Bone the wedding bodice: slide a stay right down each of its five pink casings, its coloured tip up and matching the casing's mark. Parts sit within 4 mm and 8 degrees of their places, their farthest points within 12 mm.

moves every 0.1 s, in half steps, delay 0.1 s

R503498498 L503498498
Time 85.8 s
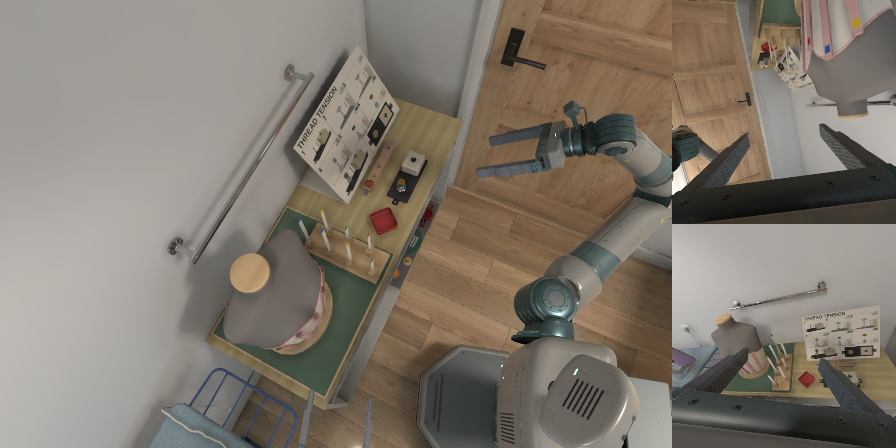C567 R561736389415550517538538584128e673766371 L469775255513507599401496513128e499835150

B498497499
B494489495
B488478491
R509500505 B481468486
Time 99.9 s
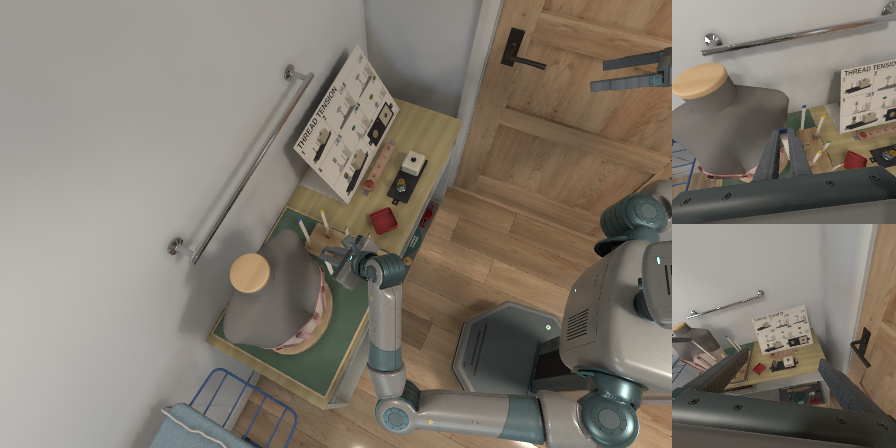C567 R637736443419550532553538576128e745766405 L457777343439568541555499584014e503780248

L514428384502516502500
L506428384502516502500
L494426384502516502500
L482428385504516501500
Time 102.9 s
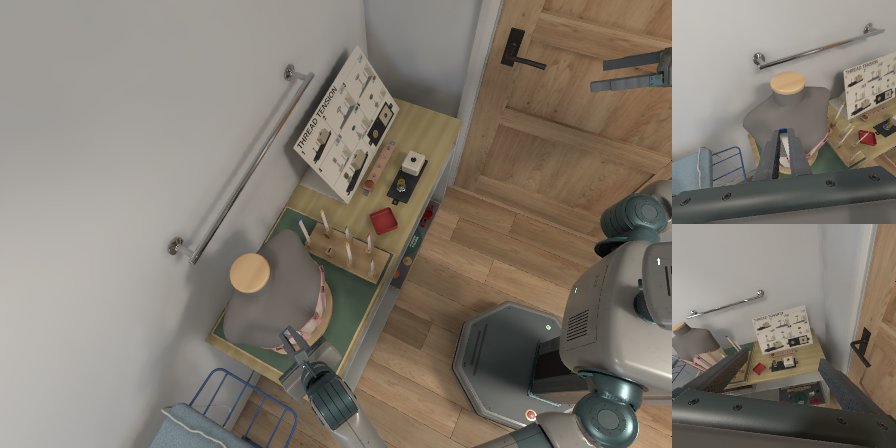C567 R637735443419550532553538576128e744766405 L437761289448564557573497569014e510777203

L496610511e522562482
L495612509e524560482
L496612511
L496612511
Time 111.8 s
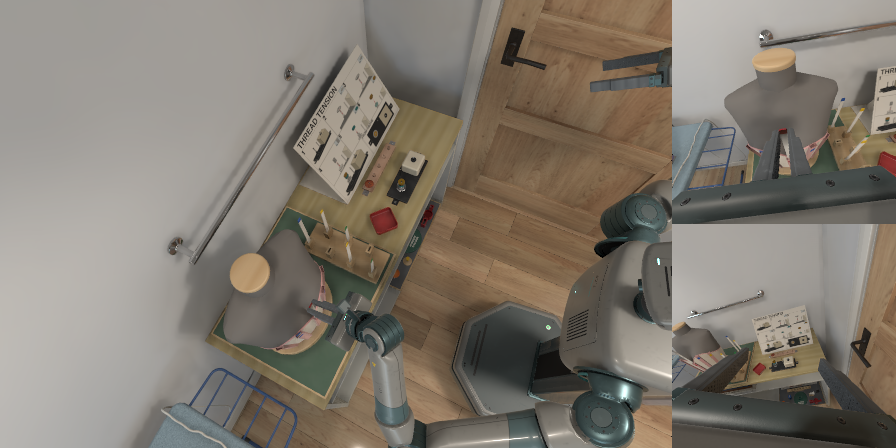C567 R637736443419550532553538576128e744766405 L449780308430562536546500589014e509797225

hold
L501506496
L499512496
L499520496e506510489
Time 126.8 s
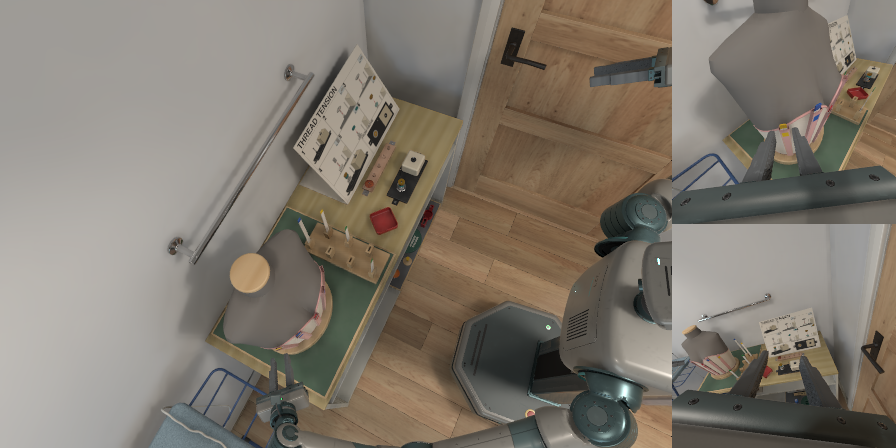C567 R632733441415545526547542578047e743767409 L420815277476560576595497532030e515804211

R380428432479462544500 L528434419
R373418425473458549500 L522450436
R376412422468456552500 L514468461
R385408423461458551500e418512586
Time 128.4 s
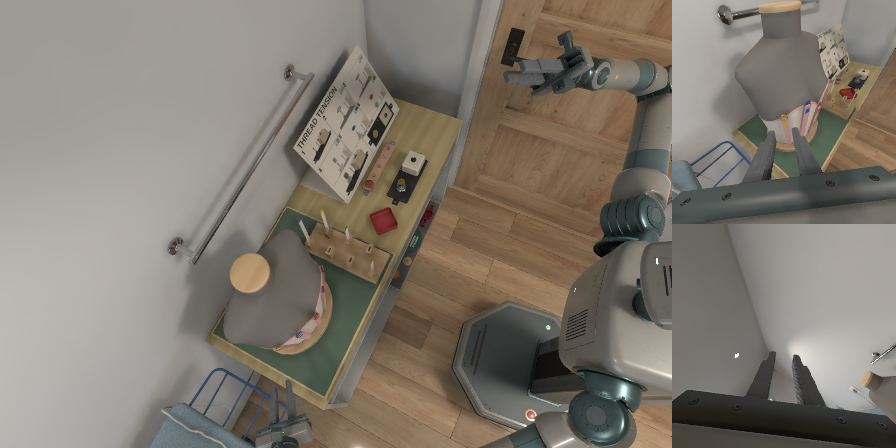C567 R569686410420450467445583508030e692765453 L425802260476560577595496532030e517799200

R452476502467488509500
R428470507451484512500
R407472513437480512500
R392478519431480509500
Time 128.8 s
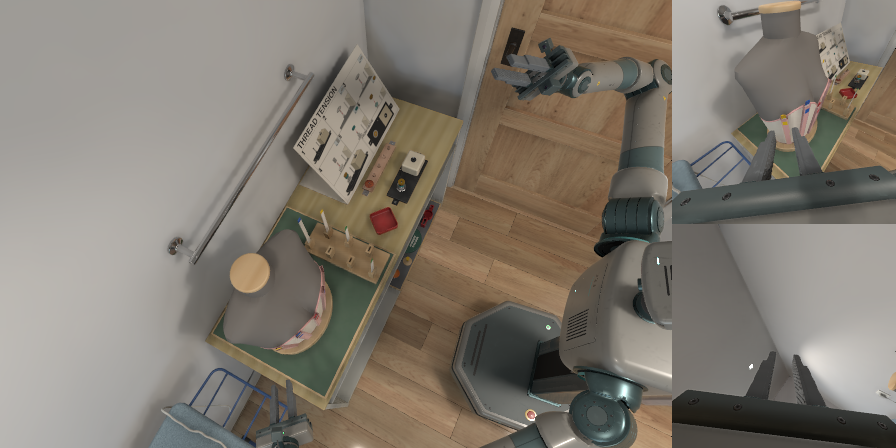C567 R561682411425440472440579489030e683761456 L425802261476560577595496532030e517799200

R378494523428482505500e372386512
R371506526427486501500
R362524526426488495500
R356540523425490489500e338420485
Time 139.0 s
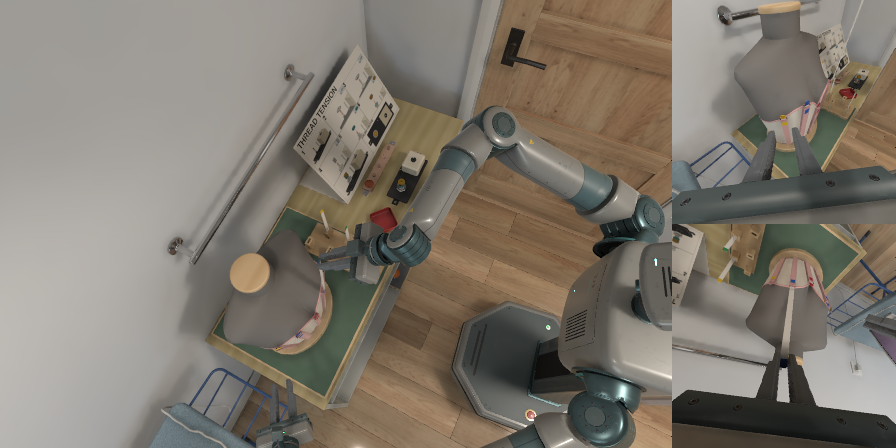C567 R459749329424565508487497401014e562714391 L425802261476560577595496532030e517799200

R504498499
R504498499
hold
hold
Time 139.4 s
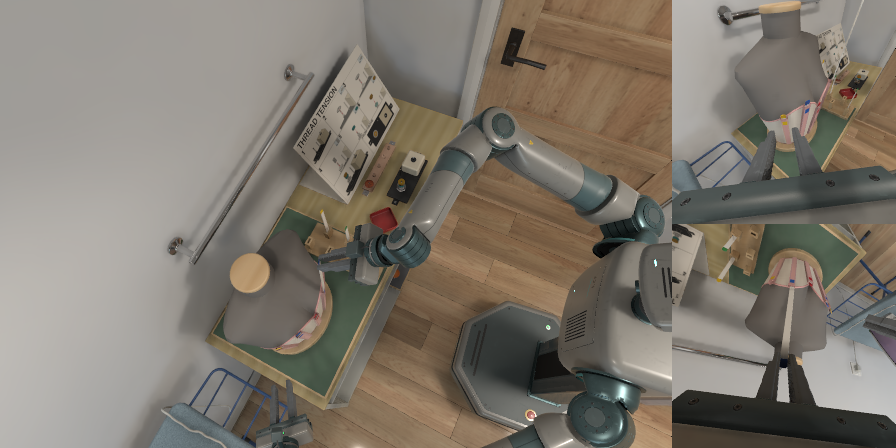C567 R459749329424565509487497401014e562714391 L425802261476560577595496532030e517799199

hold
R503500504500500502500
R503504506
R503508506
R503510506500500502500
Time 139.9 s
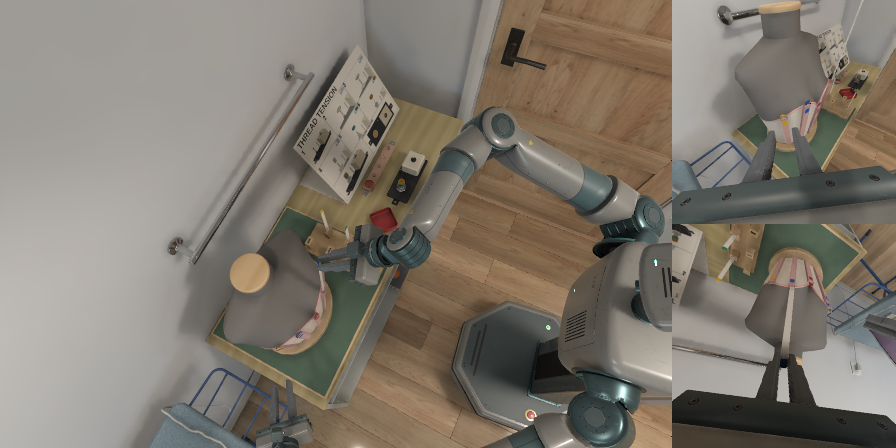C567 R459750329424564509487498401014e562714391 L425802260476560577595496532030e517799199

R503514504
R500518502
R500526500
R500534500
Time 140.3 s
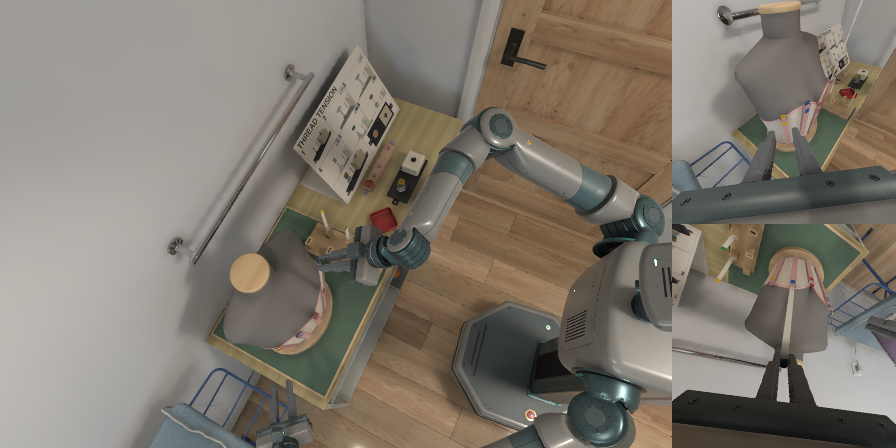C567 R459752329423564509487498401014e561715392 L425802261476560577595496532030e517799199

R498552500
R494572501e482538501
R492590501e480548503
R490604500e475556498
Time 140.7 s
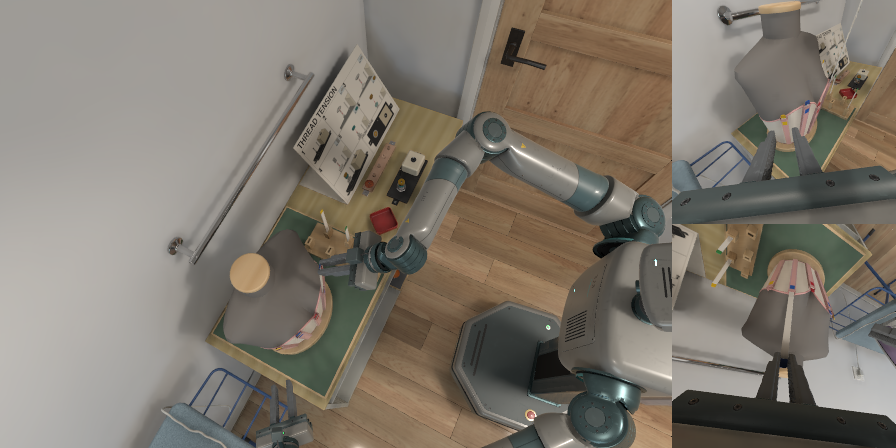C567 R457762329423563509487498401014e559720393 L425802261476560577595496532030e517799199

R490608500e476566502
R490612500e476570500
R490610500e475570496
R490610502e477570494
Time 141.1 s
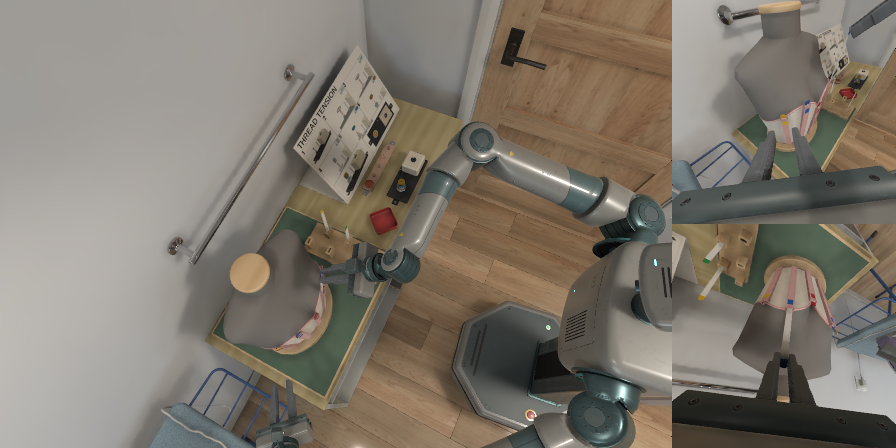C567 R455782329423564509487498401014e556730393 L425802261477560577595496532030e517799199

R490610502e479572493
R492610501e480572491
R492602499
R494590499
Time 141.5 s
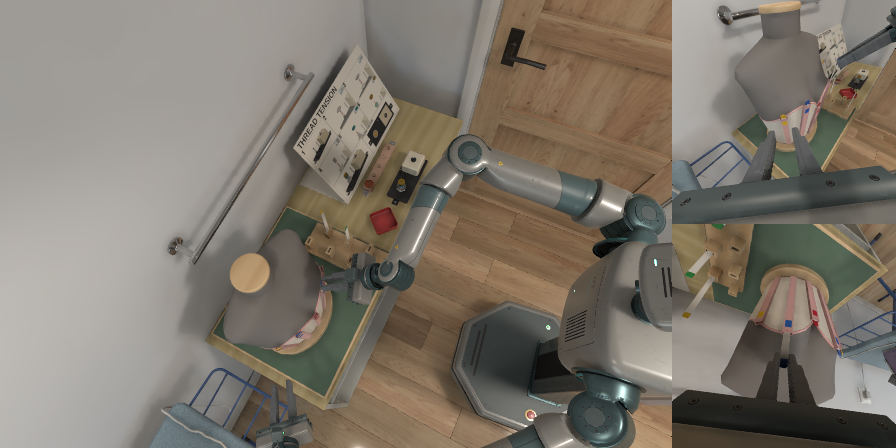C567 R453801329423564509487498401014e552741392 L425802261476560577595496532030e517799199

R496568501
R498546502
R500522502
R502510502
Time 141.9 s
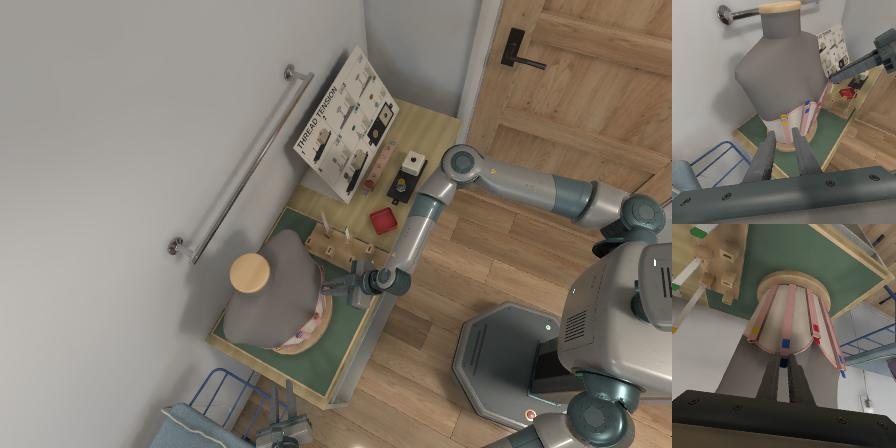C567 R451813328423563509487498401014e550751391 L425802261477560577595496532030e517799199

hold
hold
R502500502500500500516
hold
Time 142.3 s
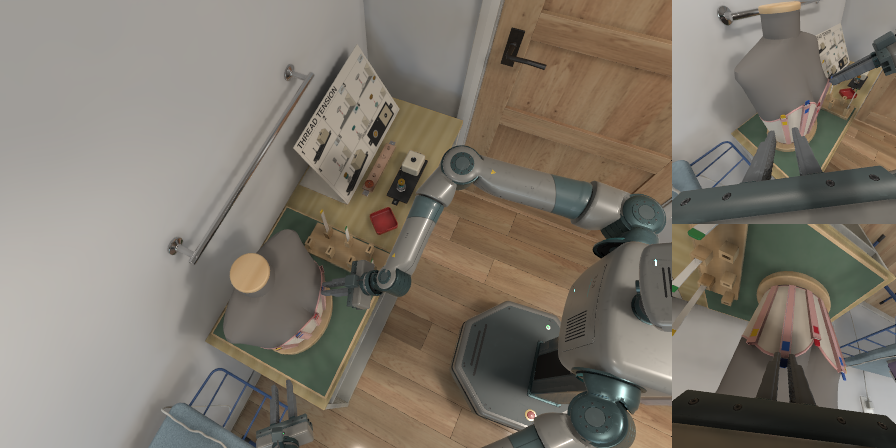C567 R451814328423563509487498401016e550752391 L425802260476560577595496532030e517799199

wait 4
R504496501
hold
hold
hold
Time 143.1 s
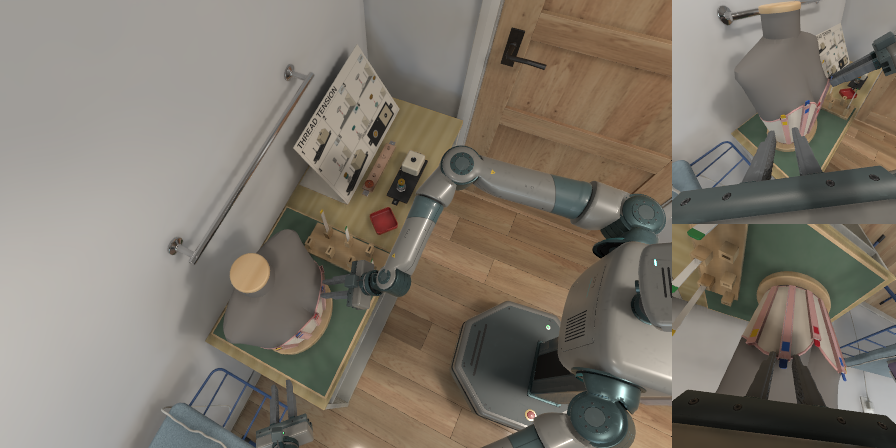C567 R451814328423563509487498401030e550752391 L425802261476560577595496532030e517799199

hold
hold
R505496503
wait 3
R516486499
R531476503e506480509
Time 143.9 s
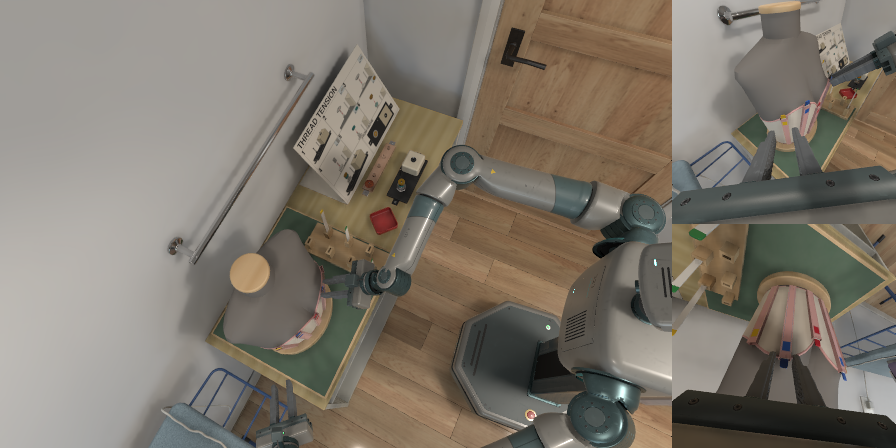C567 R451814329423563509487498401030e550752392 L425802261477560577595496532030e517799199

R549462527500504500500e517468532
R558460558500508498500e526466551
R549472593500514498500e535476567
R531488617499516496500e535490567
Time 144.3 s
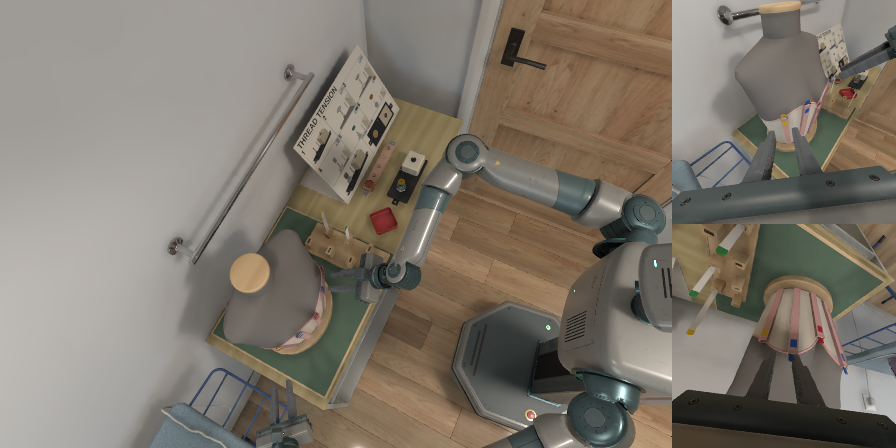C567 R459808334424564511484498401030e553747397 L425802260477560577595496532030e517799199

R510506630499520496500e532506562
R495516632501522494500e526510549
R488526629501522494500e523518543
R486530628501522496500e517520534
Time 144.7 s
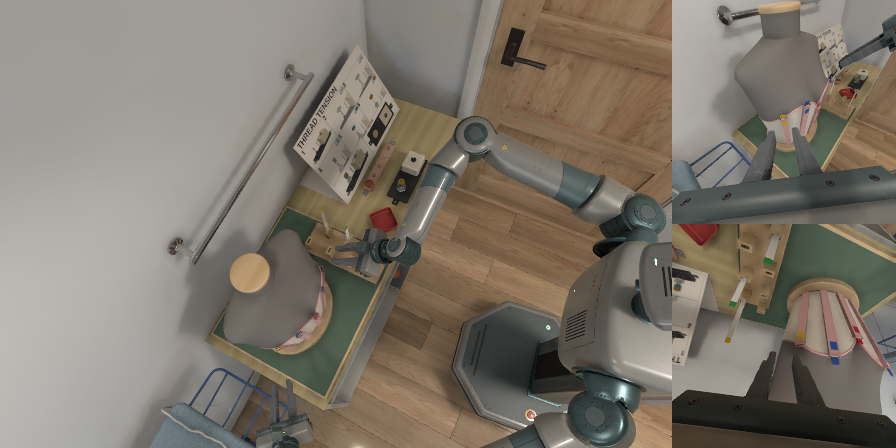C567 R460809356427566520473498404030e559746408 L425802261477560577595496532030e517799200

R484534628501522496500e517524532
R483536626501520496500e515530528
R483538622499518496500e512532524
R482538616500516498500e514530524
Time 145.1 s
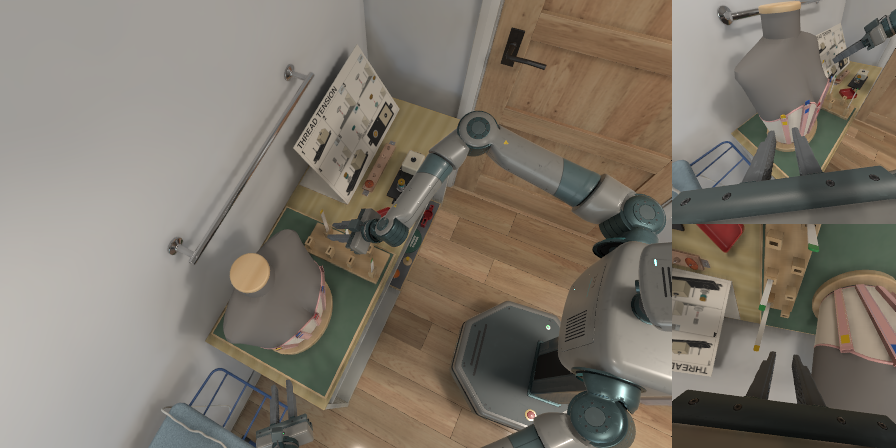C567 R457816378432568529461500408030e563749415 L425802261476560577595496532030e517799199

R485530596500512500500
R489522571
R496510539
hold
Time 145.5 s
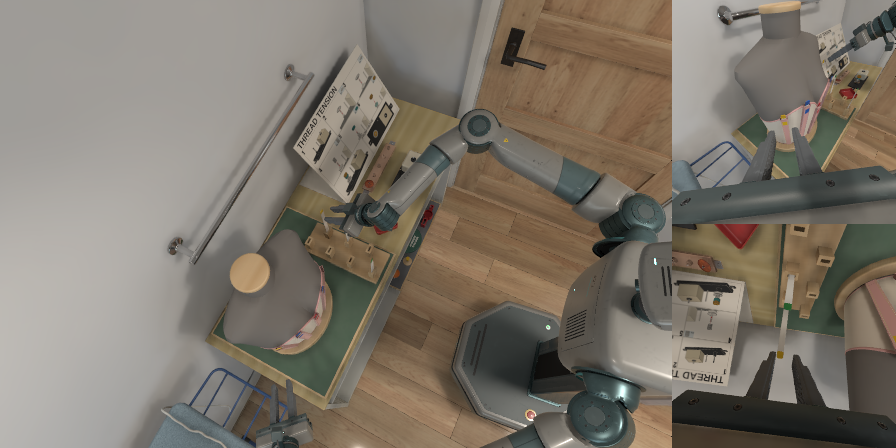C567 R454821393435568533455500411030e565753419 L425802261476560577595496532030e518799199

hold
hold
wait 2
R495508505
R485516510500502498500
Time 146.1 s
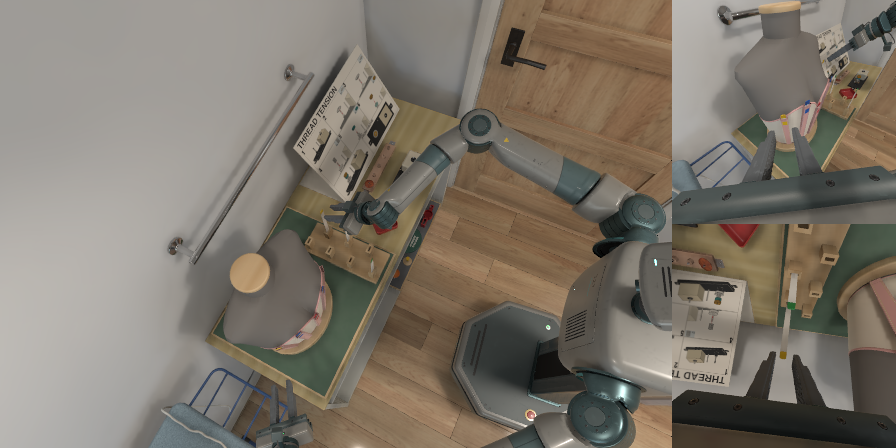C567 R453821394434568533455500411030e566754420 L425802260476560577595496532030e518799199

R476526516
R470530517
R474528516
R482520513
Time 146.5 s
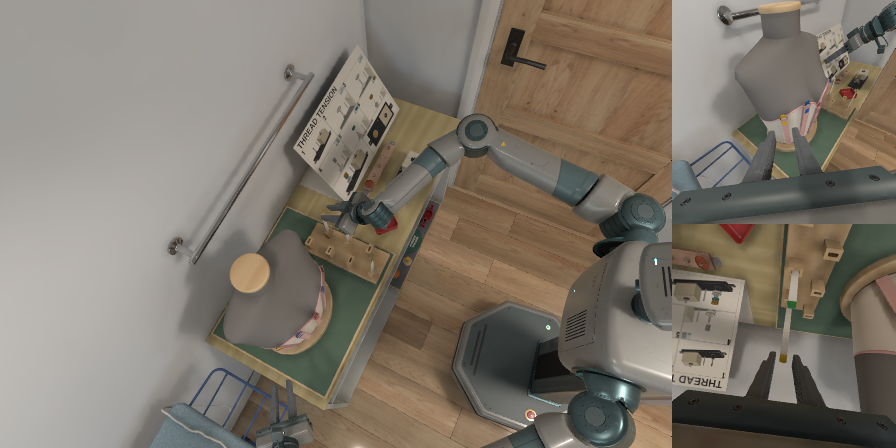C567 R449825396436569533454500411030e564757417 L425802261476560577595496532030e518799199

R493510507
hold
R502498502
hold
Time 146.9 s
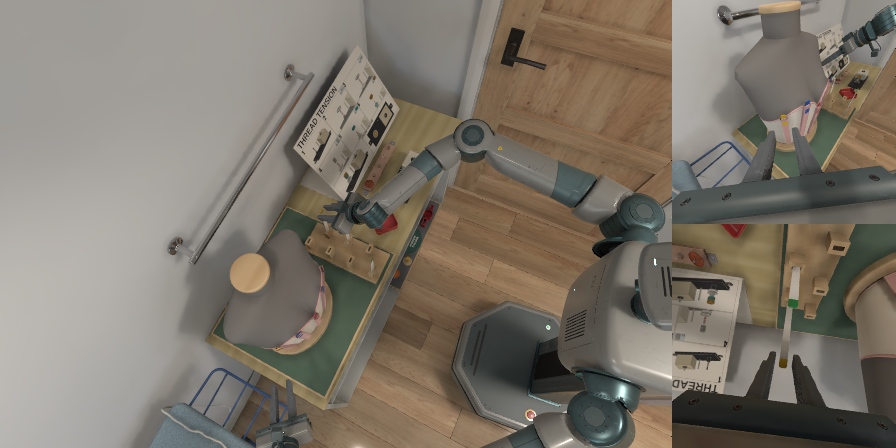C567 R447828398436569534454500411030e563760416 L425802261476560577595496532030e518799199

hold
R502498502500500500470
hold
hold
hold
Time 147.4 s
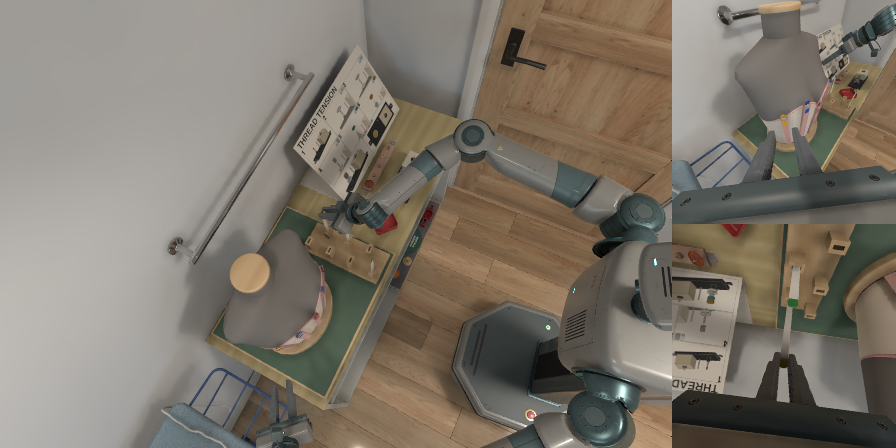C567 R447829398436569534454500411014e563760416 L425802261477560577595496532030e518799199

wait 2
R504478499e495488493
R506456499e499472496
R506428499
R510412498
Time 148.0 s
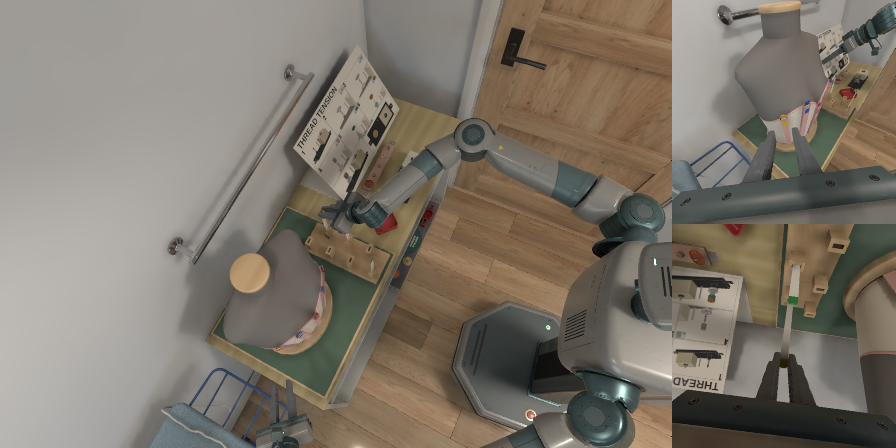C567 R446826398435568534454500411014e563757416 L425802261477560577595496532030e517799199

R510394486500498500500
R513388470500496500500e505436493
R521386454498486502500
R527386441499474504500
